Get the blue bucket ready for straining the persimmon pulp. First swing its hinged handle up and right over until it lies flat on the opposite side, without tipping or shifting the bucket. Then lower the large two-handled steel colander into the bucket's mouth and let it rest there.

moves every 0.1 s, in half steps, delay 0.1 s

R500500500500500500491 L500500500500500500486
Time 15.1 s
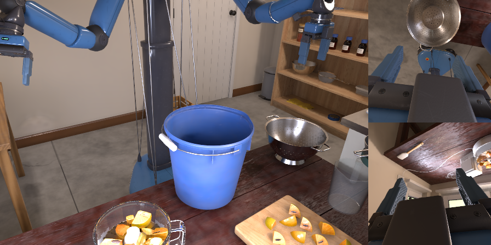C528 R379572444498584446598513516094e419559536 L617571507500600500414500449094e578538572

R511502499498494501500 L500500500497502497500
R526504497495482505488 L502500501491504493480
R547510495489468509500 L503504503488506492500
R566516494484456512487 L505504505488508490490
R577518493484448514500 L504506509490510491500
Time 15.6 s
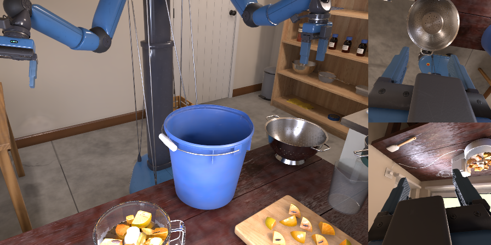C528 R387575443504581441593519533080e421562538 L618572507505600493412501452069e577542574

R583520493481444515497 L503508511492512491494
R586520491479442515500 L503510511496516493500
R585520493481442515500 L502512513500518494496
R583522493481442515500 L501516517501520496500
R583522495479442515496 L501518519503522497496
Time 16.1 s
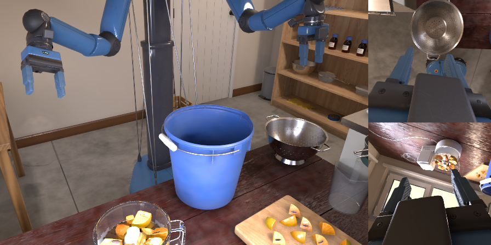C528 R410580441527572436559540570077e428567544 L619575510510599488407505465059e574548579

R583520495477444514500 L503520520505522495500
R582522496477444514500 L503522520504524495497
R580520498477442514500 L503522520499524496500
R580520498477442516497 L503526520498522493500
R580520498475444516500 L503528518496522493500
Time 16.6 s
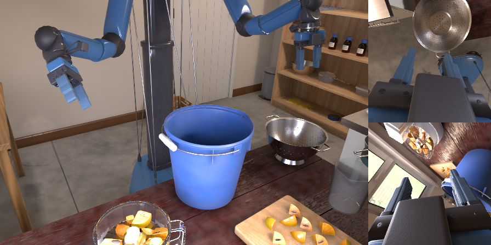C528 R433586439551564443509562578070e432568545 L619581515512598487401510487052e573553585

R577522499475444514500 L504530516496524493500
R573522500475444514500 L504530516496524491500
R573522500473444513500 L502534515495522490500
R571520499471446513500 L502536515495522490500
R568520501471446513497 L502536513496520493500
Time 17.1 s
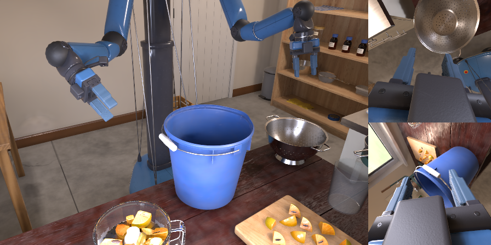C528 R454593439569560460463577552070e435566539 L620590520517596479402519508052e569561593

R566522500470446512500 L502536513496516493500
R564522502470446510500 L503532511498514493500
R560520502469448508500 L502528509497512495500
R554520501465448505500 L501524504497510495500
R548518501468452503500 L501520504499508496500
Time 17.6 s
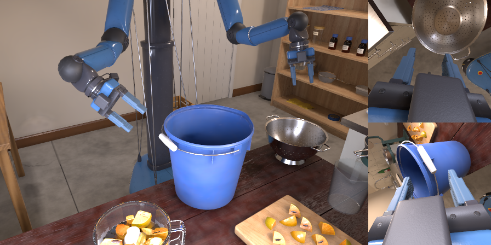C528 R472599439579558481441581502067e439561530 L621599523519595474406525522052e565565600

R537514502470460502500 L501516504499506498500
R524510503477470500500 L499514504499504498500
R514506502484478499500 L499510504
R508502500490488499500 L499504502500502500500
hold
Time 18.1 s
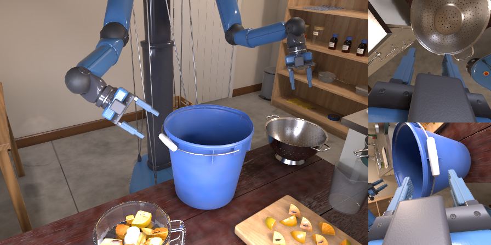C528 R480602439583556494446577466067e440555521 L621603523520594472407527526052e564567603

hold
hold
R500502500
R508508500
R521516500
R535526500
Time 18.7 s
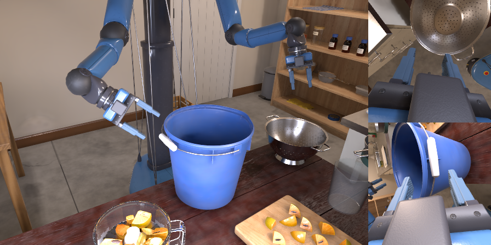C528 R481603439583555494446577465067e441554521 L621603523520594472407527526052e564567603

R546532501
R550534500
R548526499
R532502499
R515480498
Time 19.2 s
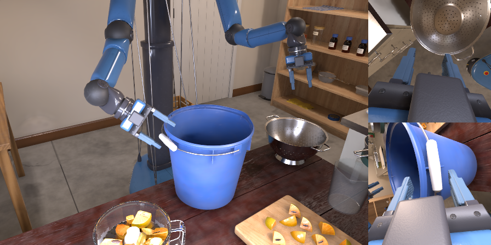C528 R493611439583555494446577465067e446552518 L621603523520594472407527526052e564567603

R502470499500498500500
R498466499
R498462501500500500500
R501460502
R505456504
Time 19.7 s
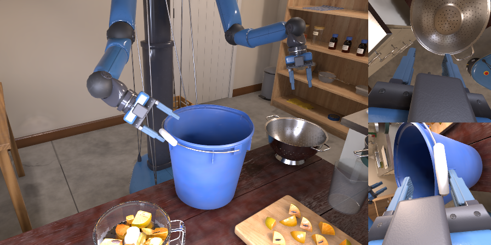C528 R495603439583556494446577465067e447554520 L621603523520594472407527526052e564567603

R507454504498500501491
R510454509497500503500
R516452511496500505466
R520450512493500510500
R524452517489498518482
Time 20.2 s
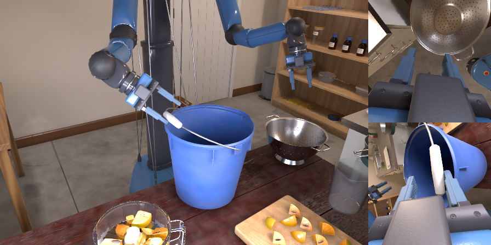C528 R497591440581558493443574464045e448558525 L621603523520594472407527526052e564567603

R530456519482498526500
R537460523477500535500
R544464527474500540500
R549472533471500544500
R554484536471500544500
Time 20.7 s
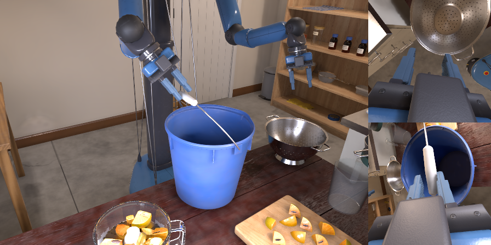C528 R506579446562576480426548452027e456562531 L621603523520594472407527526052e564567603

R558496537473498542500
R560506538473498544500
R561514540470500548519
R561518540467500549500
R559520540467500549539
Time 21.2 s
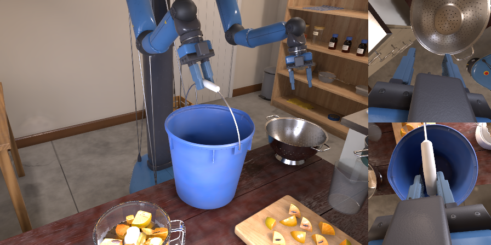C528 R522579456526587457416498445027e471565542 L621603523520594472407527526052e564567603

R554520536467500549500
R551518533469500549540
R549524531471500544500
R548534530476500535500
R542544529483500524500
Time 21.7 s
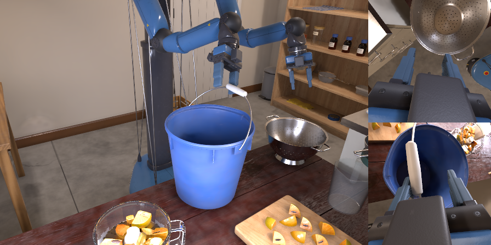C528 R537585466488573433430446454068e484565553 L621603523520594472407527526052e564567603

R537552525489500518500
R526556518493500510500
R518554511496500505500
R510552509499500504500
R505548505
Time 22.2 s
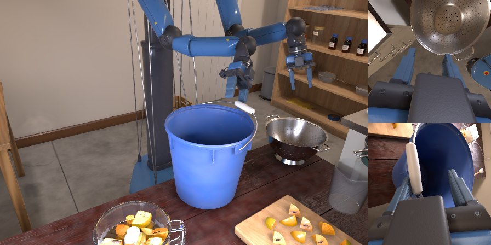C528 R546599472477562425439431461068e491562556 L621603523520594472407527526052e564567603

R501542502499500502500
R502534501
R503526503
R503518503
R501508502
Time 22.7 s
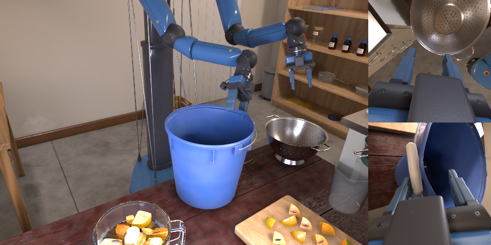C528 R548610473476561425441429462068e493561555 L621603523520594472407527526052e564567603

hold
R499500502
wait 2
R502492509
R505482518
R508466531
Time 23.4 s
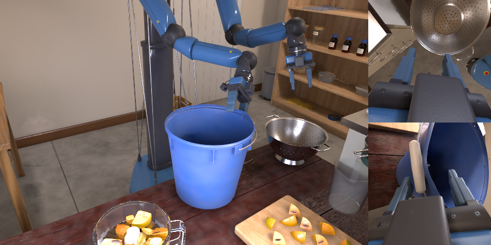C528 R548610474476562425441429461068e493561556 L621603523520594472407527526052e564567603

R504452545501500498500
R496436557504502495500
R484426562509504492500
R457422554514506487500
R426428539518508482500 L498500499
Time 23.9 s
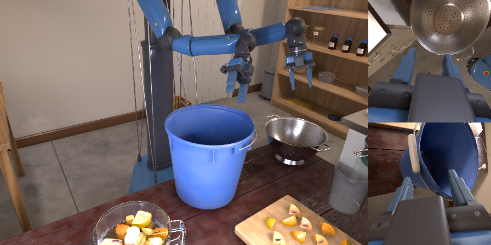C528 R548596487478565427437433459068e488565562 L621603523520594472407527526052e564567603

R400450507520510483500 L487504496501500496500
R384474475519510485500 L471512492504498495500
R379490457516508486500 L452522486505496495500
R381496449514506487500 L437530482508496494500
R384500446512506489500 L429534480509496492500
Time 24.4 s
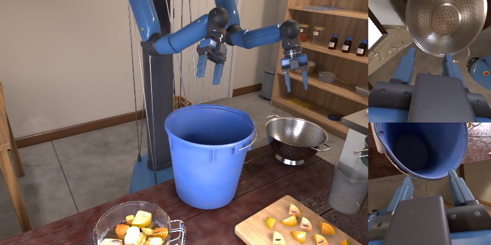C528 R521584487485579441425452454068e471572564 L615606522523594475408529525052e561568603

R387502445511506491500 L427536479509494492500
R389504443511506491500 L428540482509494492500
R390504441509506490500 L431542480509496492500
R390506440509506490500 L433546479509496492500
R390506440509504490500 L438550478509496492500
